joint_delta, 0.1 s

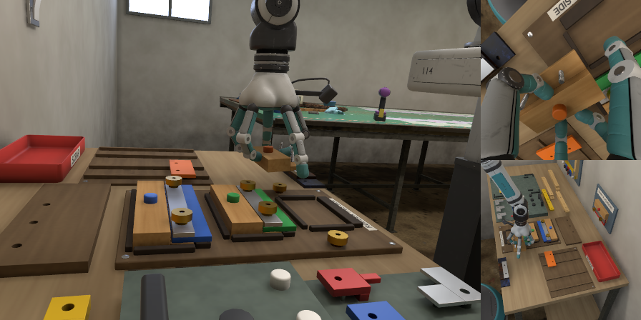R joints 6 32 123 2 28 -9, 472 -42 57, -5 2 -100, 100 2 -5, 40, tips 0 -29 133, 89 -29 145, 16 23 133, -16 23 133, -98 -32 142. Torso joints 782. Base. Camera 672 543 195, -24 -94 -23, -97 23 8

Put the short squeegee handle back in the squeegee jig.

R439494516526498538485t500507496i500500500m498493497r502493497l498499498 B500500500
